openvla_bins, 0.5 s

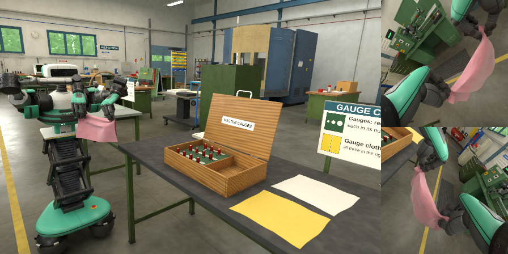R -615 -61 1369, -2 97 25, 43 23 -87, 0, tips 16 33 124, 21 47 125, 6 44 124, -13 47 122, -27 49 109. L -445 -46 1322, 14 97 20, 59 -24 77, 0, tips 14 -38 122, 21 -44 123, 3 -46 125, -13 -47 122, -28 -49 110. Base. Camera 573, 3 -97 -25

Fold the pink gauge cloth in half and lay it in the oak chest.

128 128 128 128 128 128 0 128 128 128 128 128 128 128 128 128 128 128 128 128 128 128 128 128 128 128 128 128 0 128 128 128 128 128 128 128 128 128 128 128 128 128 128 128 189 61 130
